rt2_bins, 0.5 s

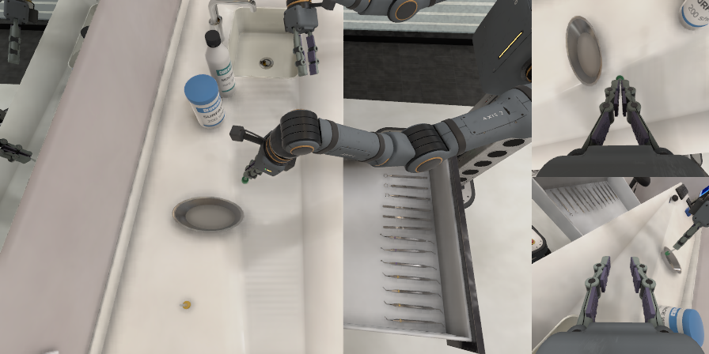R 601 88 990, -22 79 -57, 65 55 52, 34. L 723 383 966, 46 -1 -89, -16 -98 -7, 3. Camera 630 663 1653, 8 -36 -93, -99 -9 -5

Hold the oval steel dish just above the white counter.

0 128 128 128 128 128 128 172 120 97 93 124 168 118 255
